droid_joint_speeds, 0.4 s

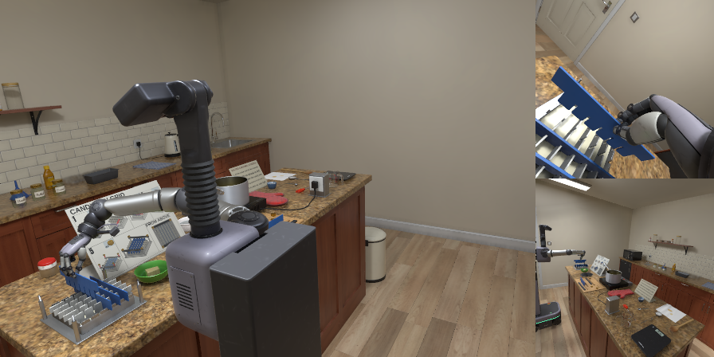R joints 99 21 76 57 -38 -59 -62, 592 34 145, 0 14 -99, 9 99 14, 0, tips 13 35 104, 20 44 105, 6 45 105, -8 36 47. Torso joints 829. Base. Camera -476 503 657, 56 -79 -26, -82 -56 -8

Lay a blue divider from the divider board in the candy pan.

[-0.05, 0.00, -0.02, -0.01, 0.01, 0.03, -0.05, 1.00, 0.000, 0.000, 0.000, 0.000, 0.000, 0.000, 0.000, 0.000, 0.000, 0.000, 0.000, 0.000, 0.000, 0.000, 0.000, 0.000]
